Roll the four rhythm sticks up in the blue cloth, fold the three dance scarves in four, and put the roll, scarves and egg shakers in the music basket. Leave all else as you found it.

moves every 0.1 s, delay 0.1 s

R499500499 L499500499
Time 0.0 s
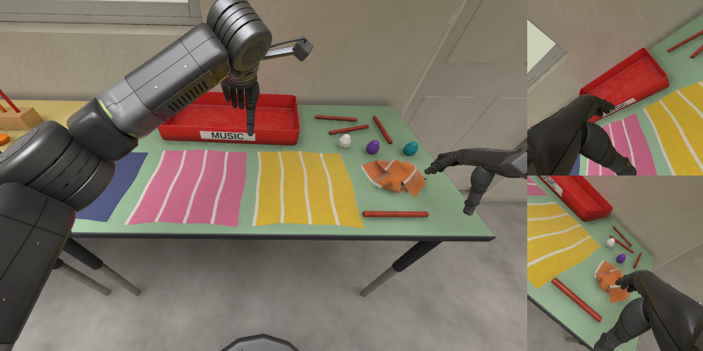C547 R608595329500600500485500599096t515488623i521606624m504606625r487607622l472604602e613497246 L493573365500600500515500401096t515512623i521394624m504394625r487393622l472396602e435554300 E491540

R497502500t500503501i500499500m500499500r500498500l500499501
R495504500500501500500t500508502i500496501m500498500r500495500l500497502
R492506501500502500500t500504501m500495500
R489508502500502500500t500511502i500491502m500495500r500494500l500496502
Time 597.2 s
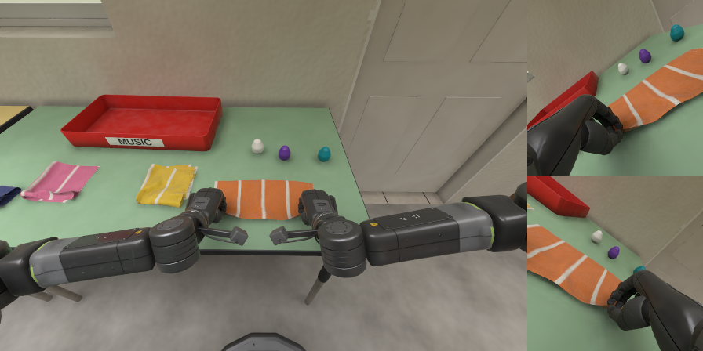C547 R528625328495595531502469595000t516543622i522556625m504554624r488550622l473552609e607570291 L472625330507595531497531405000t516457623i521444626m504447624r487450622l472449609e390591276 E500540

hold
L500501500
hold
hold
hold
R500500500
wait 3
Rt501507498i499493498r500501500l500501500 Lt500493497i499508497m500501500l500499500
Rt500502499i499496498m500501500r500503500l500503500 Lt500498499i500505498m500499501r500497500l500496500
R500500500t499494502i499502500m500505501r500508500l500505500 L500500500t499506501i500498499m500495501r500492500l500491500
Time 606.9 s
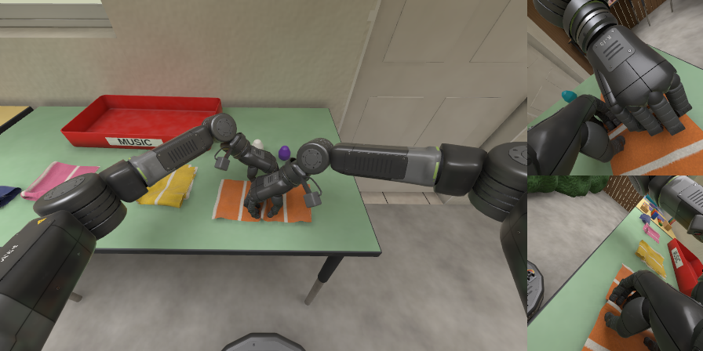C547 R501627330496600495400496500020t516531624i521564625m504566625r488562622l472564609e594562301 L502627355504600495400504500018t516468623i521435625m504435625r487438622l473436609e425580303 E500540

Rt500504499i500498499l501499500 Lt500497500i500502500m500501500
Rt500508498i500495499m500497499r500498500l501498500 Lt500493499i500504499m500502500
R500503499499500501500t500509498i500495499m500497499 L499504499500500499500t500492498i500505498m500503499r500501500l500501500
R500503499 Lt500493498m500503499r500502500l500502500
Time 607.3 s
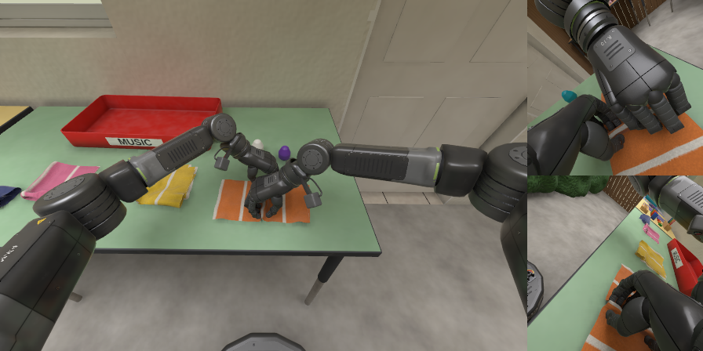C547 R501627330496600495400496500012t516536622i521561624m504564624r488560622l473562609e594562301 L502627355505600495400505500012t516464622i521438625m504436624r487439622l473437609e424580303 E500540

R500503499500500502500t500505499i500497499m500498500r500499500l500499500 L499503499500500499500t500495499i499503499m500502500
Rt500505499i500496499m500497500r500498500l500499500 L500503499500500499500
R500503498500500501500l500498500 L499503499500500499500
R500503498500500501500t500504499r500498500 L499504499500500499500t500497499i500504499m500501500r500501500l500501500
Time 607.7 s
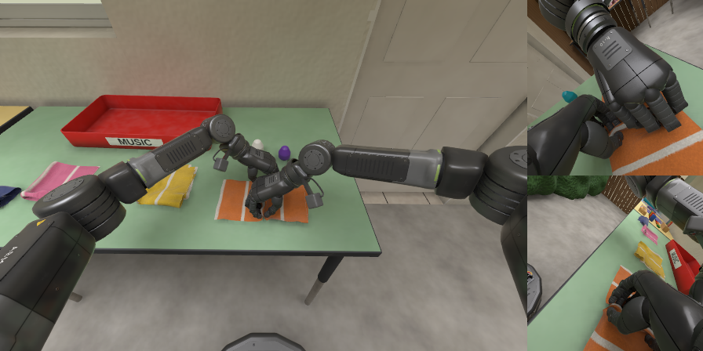C547 R501628330493600495400493501005t516540622i521558624m504561624r487559622l473561609e595563300 L502628355506600495400506500006t516460622i520439624m504439624r487441622l473439609e424581302 E500540

Rt501504499i500498500m500498500r500498500l500498500 L499504499500500499500t500496499m500502500
Ri500498500m500498500
R500504498i500497500m500497500
Rt500504499r500498499l500499500 Lr500501500l500501500
Ri500497499l500498500
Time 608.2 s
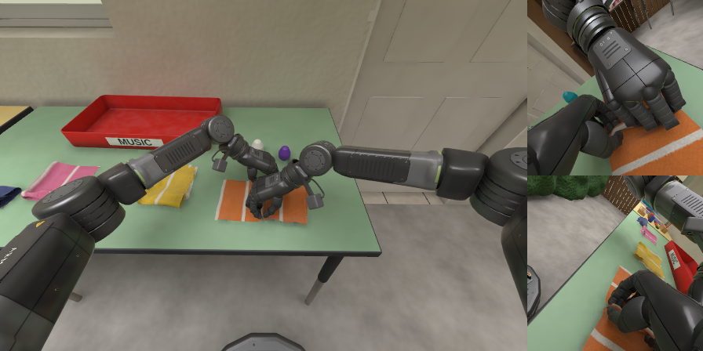C547 R501628330492600495400492501002t516541622i521557624m504559624r487557622l473559609e595563300 L502628354508600495400508501005t516460622i521439624m504440624r487442622l472440609e424582302 E500540

R501504499499500500500t500505499i500496499m500497500r500498500 Li500505500
Rr500498500
Lt501496499i500505499m500502500
Rt500506498i499495498m500497499r500498500l500499500 Lt501494498i500506498r500501500l500501500
R501504498t500507497i499494498 Lt501493498m500503500
Rl500499500 L499503500
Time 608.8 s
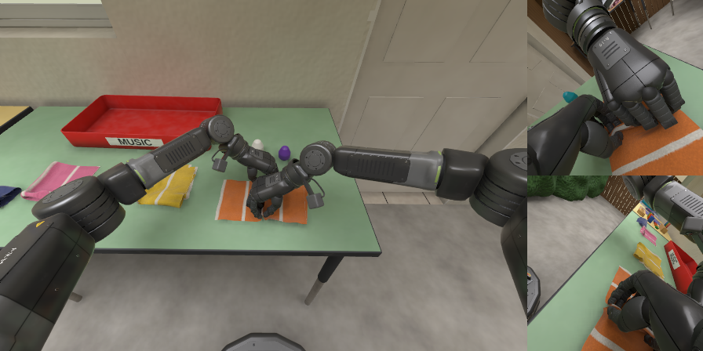C547 R501627331492600495400492501001t516542622i521557624m504558624r487554622l473556609e595564300 L502627355508600495400508500005t516460622i521440625m504441624r487443622l472441609e424582302 E500540

R501503498
Li499506498r500501500l500501500
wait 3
R500502498
L499502500t500493498
hold
R500501498 Lm500502499
Lm500503499r500501500l500501500
L499501499
R500500499 Li500505499
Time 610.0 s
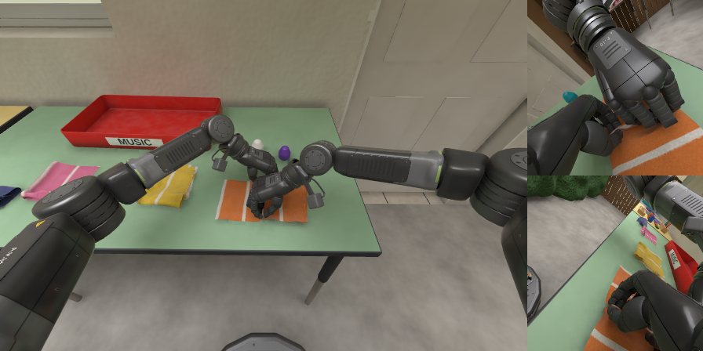C547 R501627330492600495400492501000t516541622i520556625m504557624r487554622l473556609e595563300 L501627354507600495400507501000t516458622i520442624m504442624r487445622l472443609e423581302 E500540

hold
Lt500494498
R500500499 L500500500i500505499r500501500l500501500
R500499499 L500499500
R500497499 L500498500m500503500
R500496499 L500496500i500506498
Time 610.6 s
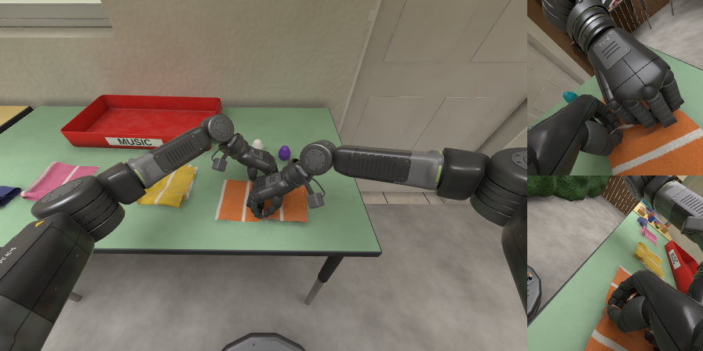C547 R501627330492600495400492501000t516541622i520556625m504557624r487554622l473556609e595563300 L501627354507600495400507500000t516458622i521443625m504443624r487446622l472444609e423581302 E500540

R500494499 L500493499t500493497r500501500
R500491499 L500490499l500501500
R500488499 L500488499
R500484499 L500484500
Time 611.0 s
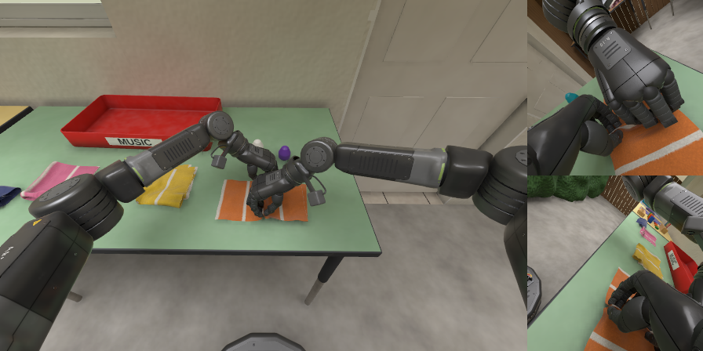C547 R501624330492600495400492501000t516541622i520556625m504557624r487554622l473556609e596561300 L501624354507600495400507500000t516458622i521443625m504444625r487447622l472445609e423580302 E500540

R500481499 L500481500
R500480500 L500480500
R501481501 L501481500
R503483503e501490500 L503483503
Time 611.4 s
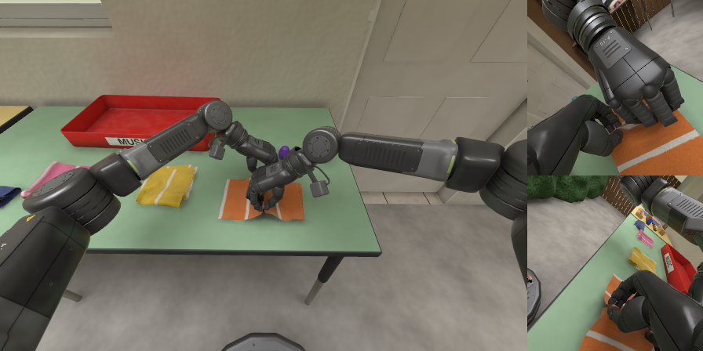C547 R501617330492600495400492501000t516541622i520556625m504557624r487554622l473556609e596559300 L501617355507600495400507500000t516458622i521443625m504444625r487447622l472445609e423577303 E500540

R505485505e502491499 L506485505
R506488506e502494499 L506488506
R505491505e502497499 L505490505
R503495503 L503495503
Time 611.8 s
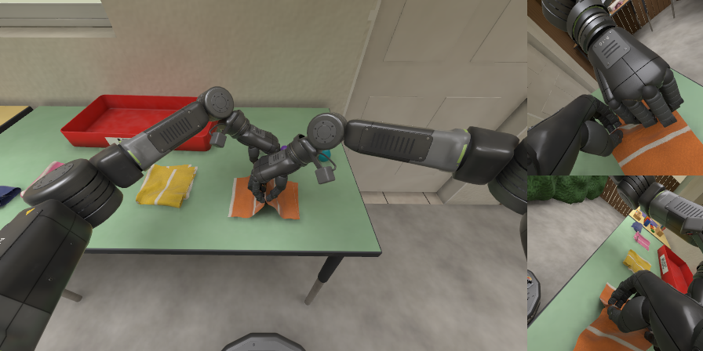C547 R503611332492600495400492501000t516541622i520556625m504557624r487554622l473556609e597555299 L503611356507600495400507500000t516458622i521443625m504444625r487447622l472445609e425574305 E500540

hold
hold
hold
R501496501 L501496501
R503491504 L503491503
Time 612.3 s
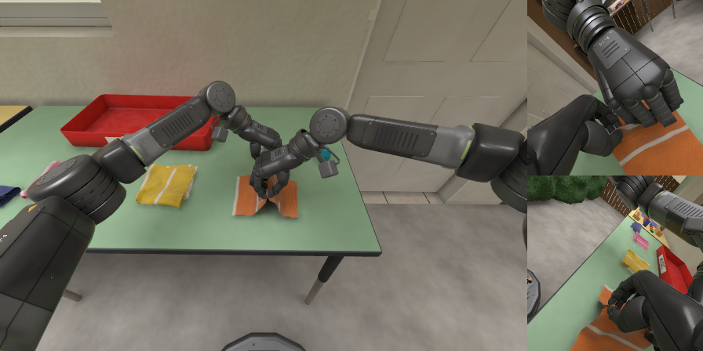C547 R504609333492600494400492501000t516541622i520556625m504557624r487553622l473556609e597555299 L504609357507600495400507500000t516458622i521443625m504444625r487447622l472445609e427573305 E500540

R505485507 L506485506500500499500
R507483508 L507483507
R508481509 L507481509
R509480509501500500500 L509480509
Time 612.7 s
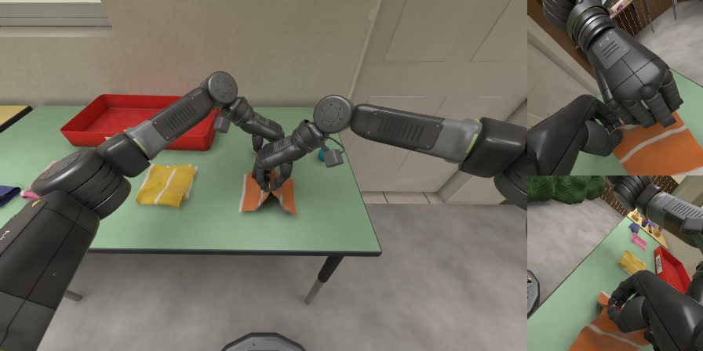C547 R506604336492600494400492501000t516541622i520556625m504557624r487553622l473556609e598553299 L506604360508600495400508500000t516458622i521443625m504444625r487447622l472445609e430570307 E500540

R510479509501500499500e499488500 L510479510500500499500
R511478510500500497500e498485500 L512477510500500497500
R513477511500500496500e496484501 L513476511500500496500
R514477511500500495500 L513477511501500495500
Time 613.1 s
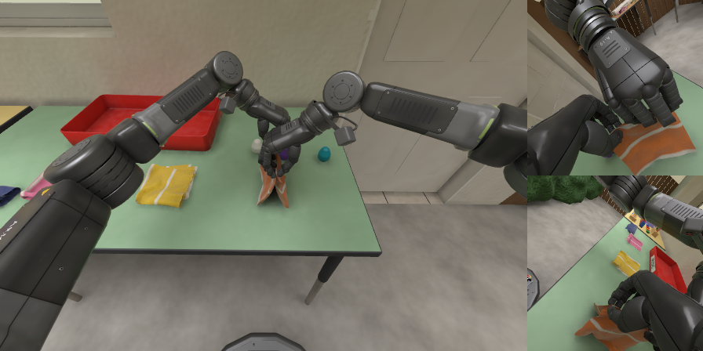C547 R510595340494600495400494501000t516541622i520556625m504557624r487553622l473556609e598549298 L510595364510599494401510500000t516458622i521443625m504444625r487447622l472445609e437564308 E500540

R512480509500500494500 L512480509501500495500
R508485507500500493500 L509486506500500494500
R502496503500500492500 L502497504500500492500
R497506501500500490500 L496507501500500489500
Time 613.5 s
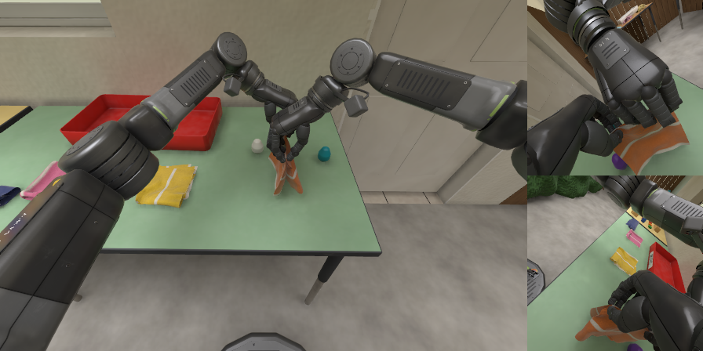C547 R515587344501600495400501501000t516541622i520556625m504557624r487553622l473556609e596543299 L515587368517598495401517501000t516458622i521443625m504444625r487447622l472445609e445559309 E500540

R492514499500500489500 L492514500500500489500e482518498
R488515499500500490500 L489515499500500491500e482518497
R484513499 L484514499500500494500e482515497
R480511499500500497500 L479512499
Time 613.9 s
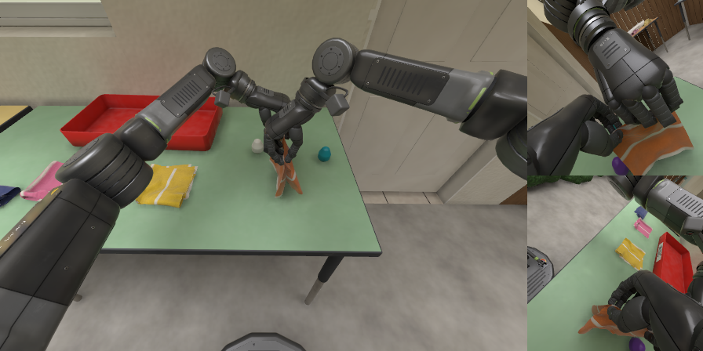C547 R513591345515599495401515501000t516541622i520556625m504557624r487553622l473556609e590541301 L513591369530595495405530501000t516458622i521443625m504444625r487447622l472445609e439566308 E500540

R475511499 L475510499
R473510499 L474510499500500499500
R474512499501500500500e479502507 L475512499
R477513499e481502506 L477513499
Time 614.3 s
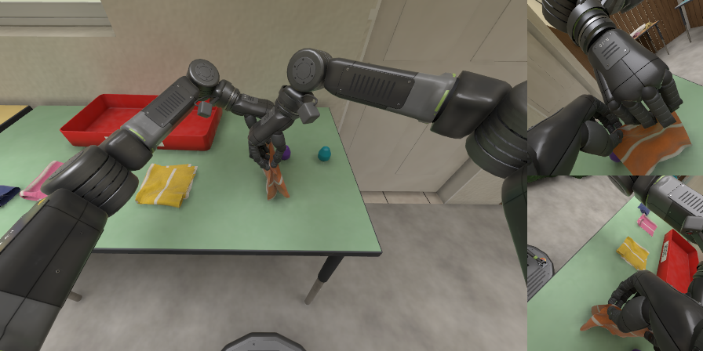C547 R504595345518598494402518501000t516541622i520556624m504557624r487553622l473556609e581542305 L504595368533594495406533501000t516458622i521443625m504444625r487447622l472445609e432570307 E500540

R480515499e482505506 L479514499
R480516499500500500500e483508505 L480516499
R481517499e482507505 L480517500
R481517499e483509504 L481518499
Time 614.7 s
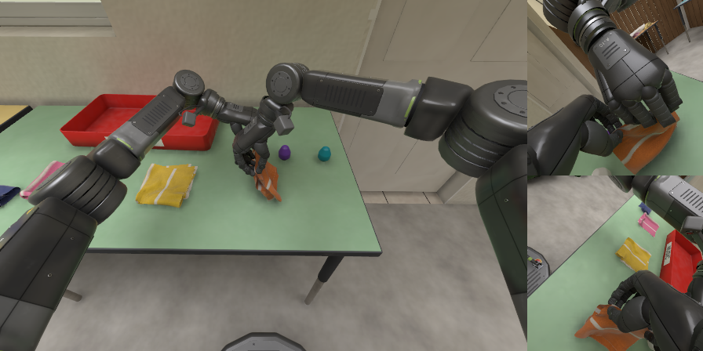C547 R495601345518598495402518501000t516541622i520556624m504557624r487553622l473556609e574544307 L495601369534594495406534500000t516458622i521443625m504444625r487447622l472445609e426573305 E500540

R481518499e483511504 L480518499
R481517500e482511504 L481518499
R481518499e483511503 L482517500500500501500
R482517499501500501500e485509502 L482516500
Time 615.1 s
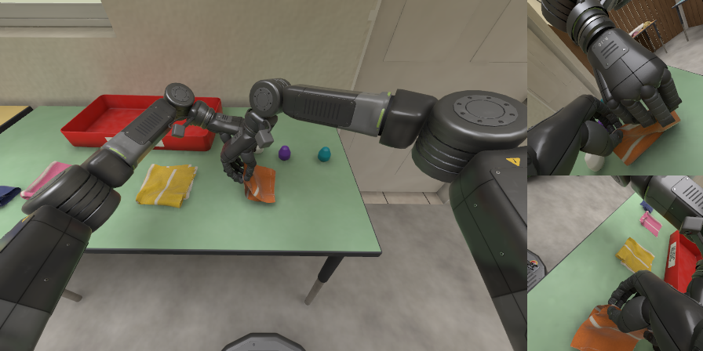C547 R487608345518598494402518501000t516541622i520556624m504557624r487553622l473556609e567548309 L487608369534594495406534500000t516458622i521443625m504444625r487447622l472445609e423577303 E500540

R482518499 L482518499
R482518499500500501500 L482518499500500501500
R481517499500500501500 L482517499
R481517499500500502500 L481516499500500501500
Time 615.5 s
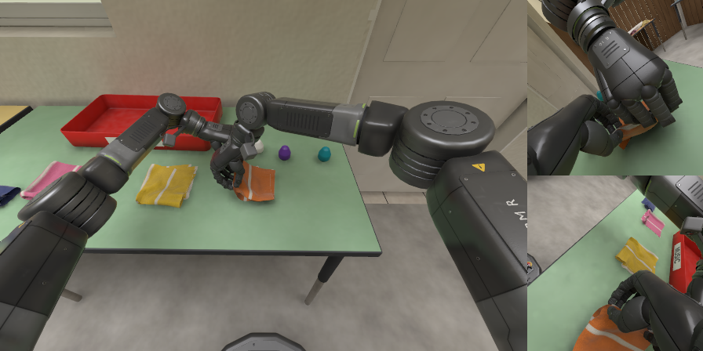C547 R479616345517598494402517501000t516541622i520556624m504557624r487553622l473556609e558553309 L479616369532594495405532501000t516458622i521443625m504444625r487447622l472445609e420580301 E500540

R481516500 L480516499500500502500
R481516499 L480515499
R481513499501500501500 L481514500
R482510499e484515498 L482511500
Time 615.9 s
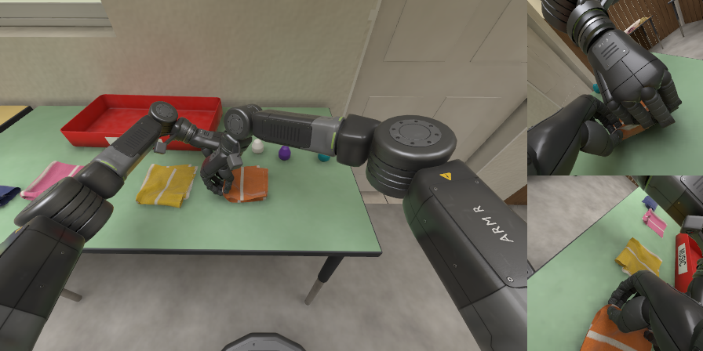C547 R472622345516599494401516500000t516541622i520556625m504557624r487553622l473556609e552557309 L472622369531595495405531500000t516458622i521443625m504444625r487447622l472445609e419581300 E500540

R485507500e486514497 L485507499500500501500
R488505499e488511497 L489504499
L494502499
hold
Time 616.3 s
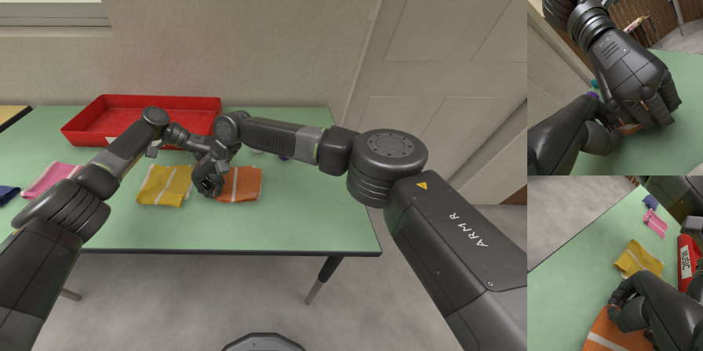C547 R466625345515599495401515501000t516541622i520556625m504557624r487553622l473556609e546562308 L466625369530595495405530500000t516458622i521443625m504444625r487447622l472445609e418582300 E500540

hold
hold
R500500499
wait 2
L502499499
hold
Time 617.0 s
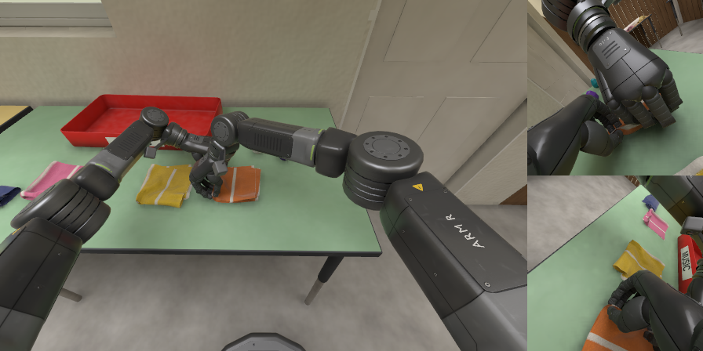C547 R465625345515599495401515501000t516541622i520556625m504557624r487553622l473556609e546563308 L465625369530595495405530500000t516458622i521443625m504444625r487447622l472445609e418581300 E500540

L501500499
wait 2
L500500499
R500500499t501507498 Lt500493498
R499499499t500504499i500497499m500499500r500501500l500501500e499505500 L499499499t500496499i499504499m500501499r500499500l500498500
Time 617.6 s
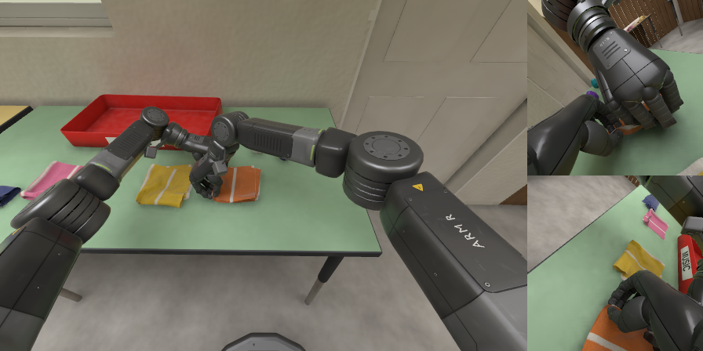C547 R465625345515599495401515501000t516541622i520556625m504557624r487553622l473556609e546563308 L465625369530595495405530500000t516458622i521443625m504444625r487447622l472445609e418582300 E500540

R498499499t500496501i500502500m500502500r500506500l500506500e498504500 L498498499t499504501i500499500m500498500r500494500l500494500
R498499499t499490502i501506501m500505501r500509500l499509500 L498498499t499511502i500495500m500494500r500491500l501493500
R498498499i501505501m500504501r500507500l500506500 L499498499t499509502i500496500m500496500r500493500l500494500
R498498499t500489502i500508501m500507501r500508500l500508500 L498498499t499512502i500492501m500492501r500491500l500492500
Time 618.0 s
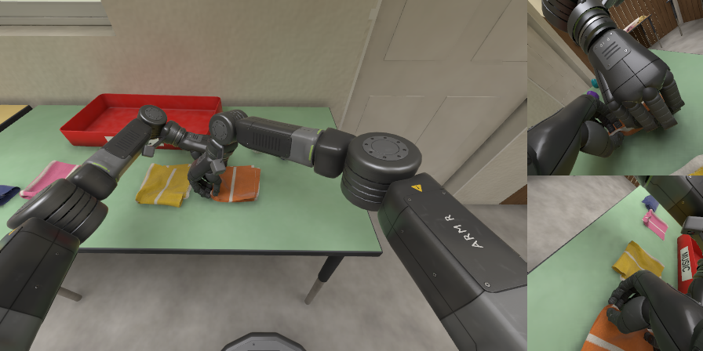C547 R464624345515599495401515501009t515536623i521560625m504560625r487560622l472562609e545563308 L464624369530595495405530500008t516464623i521441625m504440625r487441621l473440609e417581299 E500540

R498498499t500496501i500503500m500502500r500503500l501503500 L498497499t500504501i500497501m500497501r500497500l500495500
R498497499t500493500i500507500m500507500r500507500l500507500 L497497499t500508500i500493500m500493500r500493500l500491500
R497496499t500499500i500501500m500501500r500501500l500501500 L497496499t500501500i500499500m500499500r500499500l500498500
R496494500t500494500i500506500m500506500r500506500l500506500 L496495500t500506500i500494500m500494500r500494500l500494500
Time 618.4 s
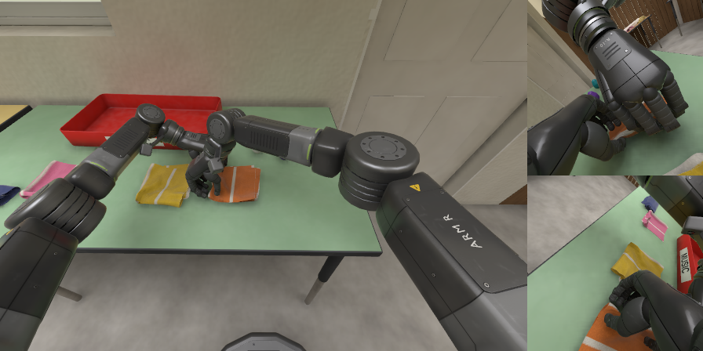C547 R463623345515599495401515501025t515527624i521567625m504567625r487567622l472569609e544563308 L463623368530595495405530500024t515473625i521434625m504433625r487433622l472431609e416581299 E500540

R495493500t500499500i500501500m500501500r500501500l500502500 L495493500t500501500i500498500m500499500r500499500l500499500
R496491499t500493500i500507500m500507500r500507500l500507500 L495491499t500507500i500493500m500493500r500493500l500493500
R497489499t500499500i500501500m500501500r500501500l500501500 L496488499t500501500i500499500m500499500r500499500l500499500
R498487499t500494500i500505500m500506500r500506500l500505500 L498487499t500506500i500495500m500494500r500494500l500495500
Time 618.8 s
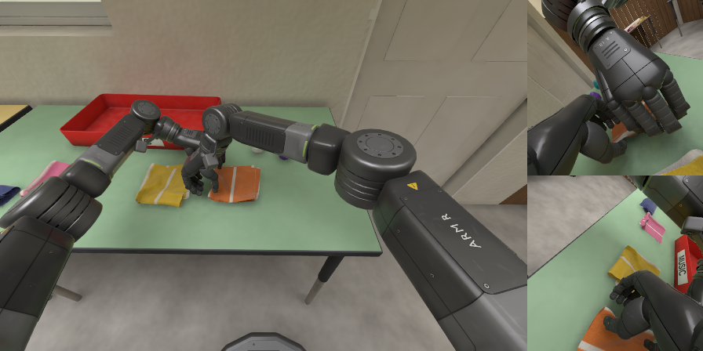C547 R461619345515599495401515501034t515523625i521572626m504571625r487572622l472574610e542561308 L461619369530595495405530500034t515477625i521429625m504429625r487428622l472426610e415579299 E500540

R500488499t500499500i500501500m500501500r500501500l500501500 L500488499t500501500i500499500m500499500r500499500l500499500
R500490499t500496500i500504500m500504500r500504500l500504500 L501490499t500504500i500496500m500496500r500496500l500496500
R501491499 L501491499
L501494499
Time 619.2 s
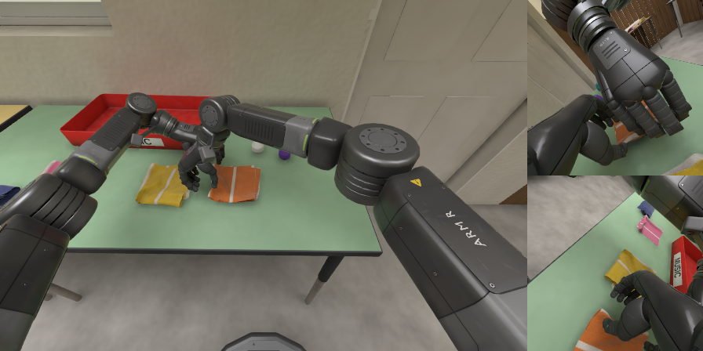C547 R460615345515599495401515501039t515520625i521574626m504574625r487574622l472576610e542559308 L461615369530595495405530500038t515480625i521426625m504426626r487426622l472424610e414578299 E500540

R501498499
hold
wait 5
R510497497500501501500 L500498499500496501500t500501500e492497497
R519494496500503503500 L499496498499492502500t500502500i500499500m500499500r500498500l500498500
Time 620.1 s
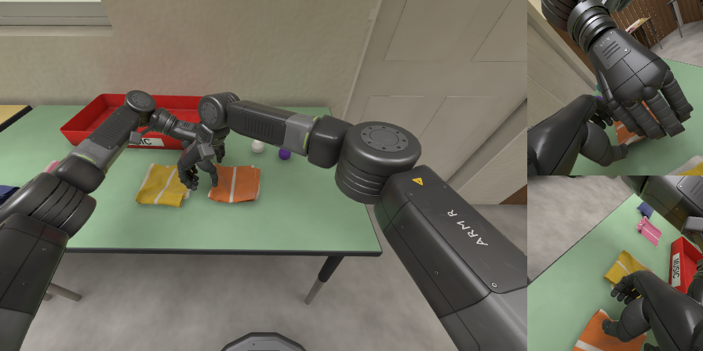C547 R460614345515599495401515501041t515519625i521575626m504575625r487576622l472578610e542558308 L461614369530595495405530500041t515481625i521425626m504425626r487424622l472422609e414577299 E500540

R527491495500505503500 L498493497499489503500
R531490494500506504500e544491503 L498493496499487504500i500498500m500498500
R535489494501507504500 L497492496499484504500t500502500i500498500l500499500
R538488493501507504500 L497492494499483504500i500498500m500498500r500499500l500499500
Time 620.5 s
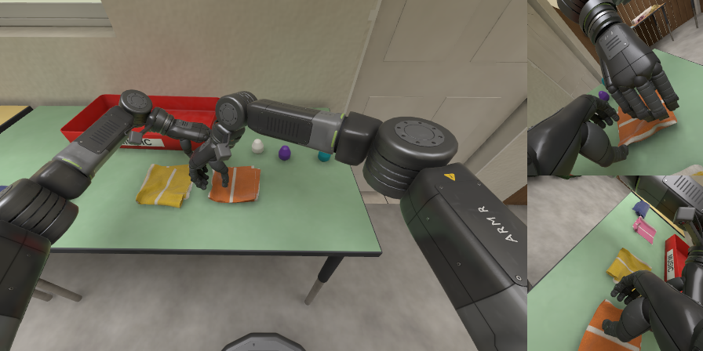C547 R469611343511599495401511506041t515519625i521575626m504575626r487576622l472578610e556556309 L460612368527596497404526487044t515483625i521424626m504424626r487423622l472421610e406577296 E500540

R539489492500507504500 L497491493499483504500t500502500i500498500r500498500l500498500
R538490492500508504500 L497492492499483505500t500502500m500498500
R538491492500508505500 L497493492499483505500i500498500r500498500l500498500
R538492492500507504500e544495486 L498493491499483504500t500502500m500498500r500498500
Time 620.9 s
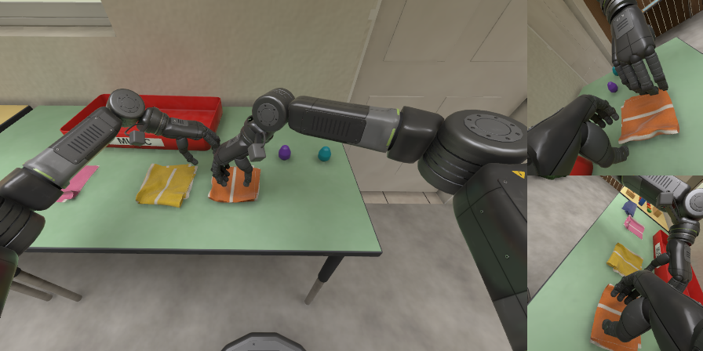C547 R484607341504600495402505517041t515519625i521575626m504575626r487576622l472578610e576554307 L458609366521598501409520464048t515485625i521422626m504422626r487421622l472419610e396576289 E500540

R538494492500507504500e541495484 L498494491498482504500t500503500i500497500m500497500r500497500l501497500
R537495492500506503500e538496483 L498495490498482504500i500498500m500498500l501498500
R537496492500506501500 L498496488498483503500t500505500i500495500m500495500r500495500l501497500
R537497492500505500500 L498497486498483502500t501502500i500498500m500498500r500498500
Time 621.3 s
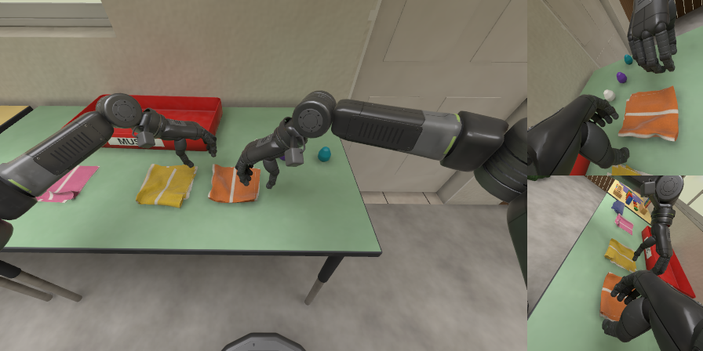C547 R501603338498600496404499527041t515519625i521575626m504575626r487576622l472578610e597552299 L457606363513599504421513439054t514488625i521419626m504419626r487418622l473416610e388573283 E500540

R536497491500505500500 L498496485498482502500t501507500i500493500m500493500r500493500l500496500e487489488
R535497491500504500500 L498497482498482502500t500502500i500498500m500498500r501498500
R536497491499505500500 L498497480498482502500t500507500i500493500m500493500r501493500l500494499
R536498491499505500500 L498497478498483502500t500503500i500498500m500498500r500498500l500497499
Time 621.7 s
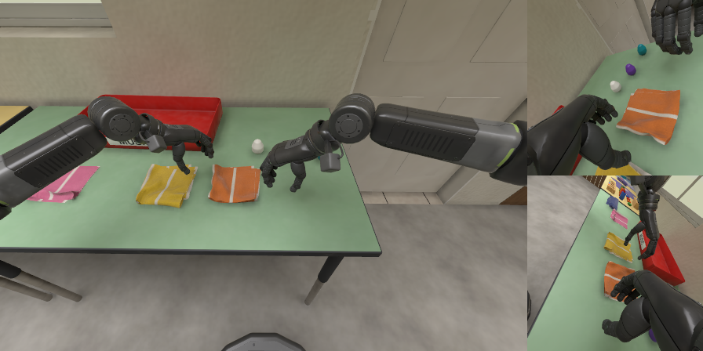C547 R514602335497600496406499533041t515519625i521575626m504575625r487576622l472578610e607552293 L456605357510599504436509424064t515493625i521413626m504413626r487413622l473412609e384570279 E500540

R536498491500505500500 L498497477498482502500t500508500i500492500m500492500r500493500l500493497
R535498491500504500500e526498474 L498498475498482502500t500503500i500497500m500497500r500497500l499496499
R535498490500504500500 L498498473498482502500t500508500i500492500m500492500r500492500l499492497
R535498491500505500500 L498498471498482502500t500504500i500497500m501497500r500496500l499495498
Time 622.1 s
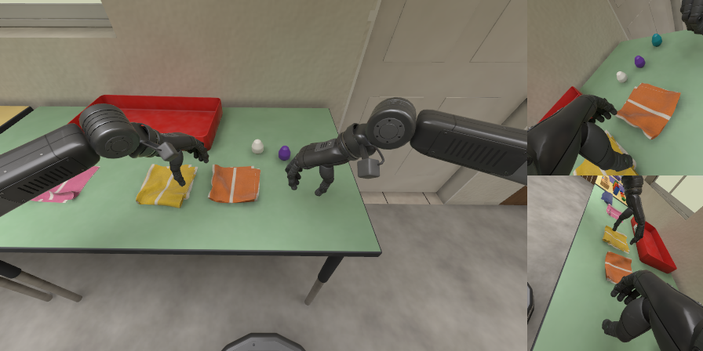C547 R530601331496600496409498540041t515519625i521575626m504575625r487576622l472578610e620552280 L454604347506600503460506409077t515499625i521407626m503407626r488407622l473407608e380568275 E500540

R535498491500505500500 L498498470498482503500t500508500i500492500m501492500r500492500l500493497
R534499490500505500500 L498499469498483503500t500504500i500497500m500496500r500496500l500497498
R532500491500504500500 L498499470498484502500t500507499i500493499m500492500r500492500l500495497
R529500492500504500500 L499500472498485502500t500503499i500497499m500496499r500497500l500497498e499495501
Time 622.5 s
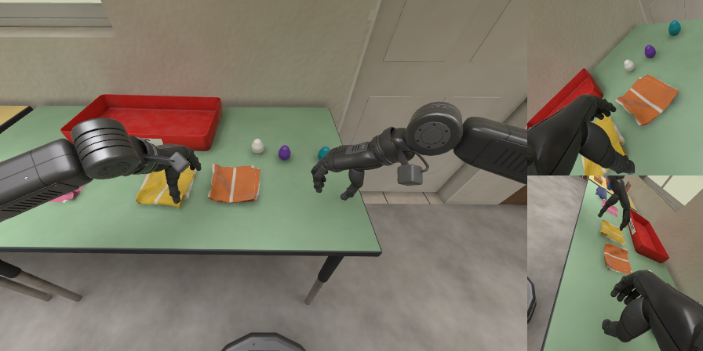C547 R542600328496600497411498546041t515519625i521575626m504575625r487576622l472578610e627552271 L453603337502600503480503402092t515507625i521399626m504400626r488400622l472401605e379567273 E500540

R523500494 L499500477498488502500t500505499i500495499m500494500r500495500l499494497
R517500495500502500500 L500500483498492501500
R509501497 L500501490498495500500m500498500
L500501496499498500500l500498499
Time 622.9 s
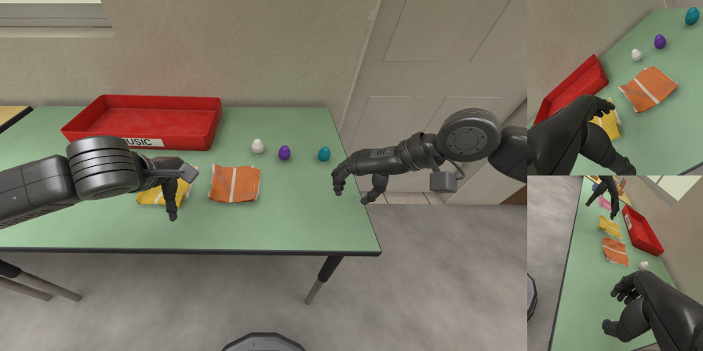C547 R552600326496600497413498550041t515519625i521575626m504575625r487576622l472578610e631554263 L453602327500600501498501400096t515512623i521395624m504394626r487394622l472398603e378566274 E500540

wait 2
L500501499
hold
R499500500
hold
